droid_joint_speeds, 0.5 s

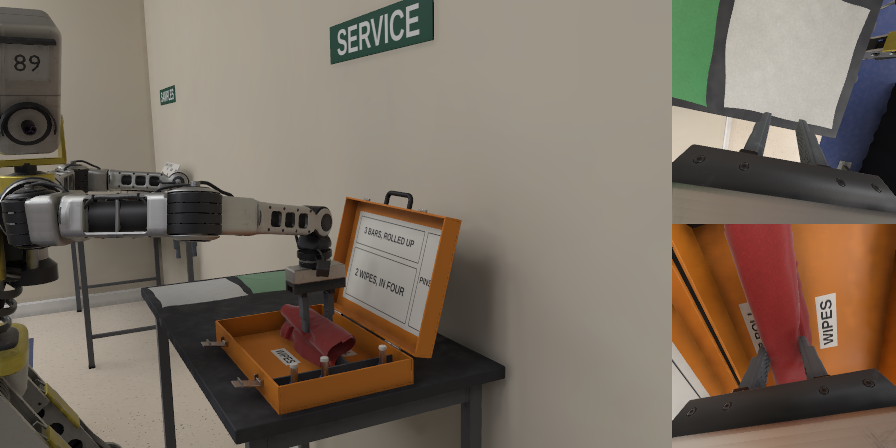R joints 93 43 -104 73 -85 80 119, 540 -289 59, 0 -1 -100, -100 0 0, 39. L joints 101 74 -106 88 -75 82 -78, 432 415 93, 0 -20 -98, -100 0 0, 36. Torso joints 356. Base. Camera 64 -1391 450, 42 89 -16, 90 -43 -3

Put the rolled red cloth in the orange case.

[-0.04, -0.18, 0.03, -0.35, 0.04, 0.02, -0.16, 0.73, 0.00, 0.00, 0.00, 0.00, 0.00, 0.00, 0.00, 0.68, 0.000, 0.000, 0.000, 0.000]
